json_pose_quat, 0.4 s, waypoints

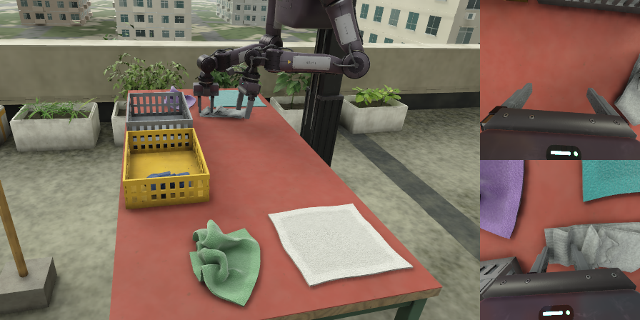R 426 -89 822, 0 0 -100, -100 10 0, 42. L 326 161 902, 19 6 -98, 0 -100 -6, 110. Base. Camera 721 1448 1391, -26 -85 -47, -96 27 5
{"right": {"position": [0.426, -0.089, 0.822], "rotation": [0.001, 0.671, -0.741, 0.001], "gripper": 0.042}, "left": {"position": [0.326, 0.161, 0.902], "rotation": [0.032, -0.995, 0.001, -0.097], "gripper": 0.110}, "base": [0.000, 0.000, 0.000]}

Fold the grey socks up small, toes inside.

{"right": {"position": [0.426, -0.090, 0.816], "rotation": [0.000, 0.672, -0.740, 0.002]}}
